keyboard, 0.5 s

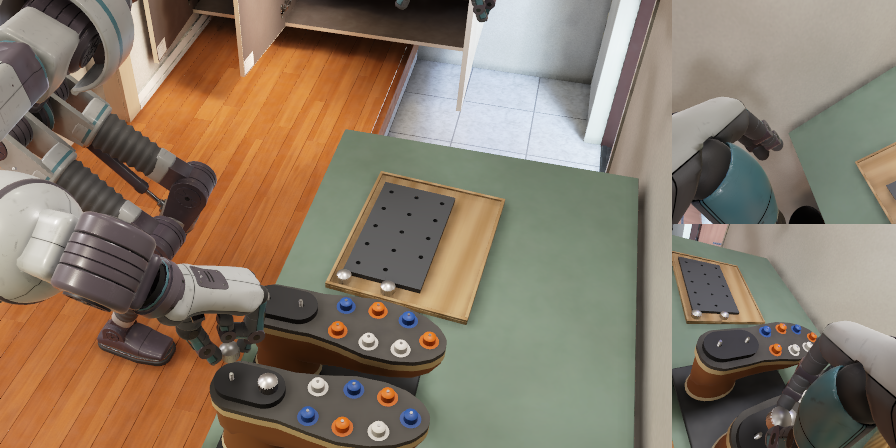R -133 809 632, 1 100 0, 91 -1 41, 8, tips 23 38 153, 24 77 155, 9 56 78. L 187 706 1304, 0 100 0, -97 0 26, 119, tips 22 14 152, 30 -130 154, 6 -130 154. Base. Camera 1052, 0 69 73, 100 0 0

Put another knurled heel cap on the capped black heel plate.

R> a3 f30 s1 x8
